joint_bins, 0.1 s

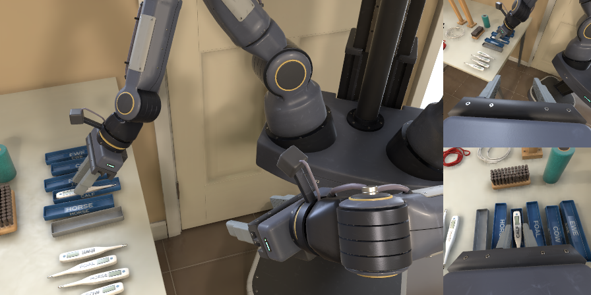R joints 56 20 18 119 58 -27 118, 392 -542 31, 39 -52 -76, -79 -61 0, 25. L joints -1 79 83 45 140 -94 -71, 509 -131 213, -45 -65 -61, -82 57 0, 70. Torso joints 441. Camera 939 -31 721, -71 -25 -65, -33 94 -1

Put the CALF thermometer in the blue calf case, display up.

128 128 128 128 128 128 128 73 128 128 128 128 128 128 128 163 128
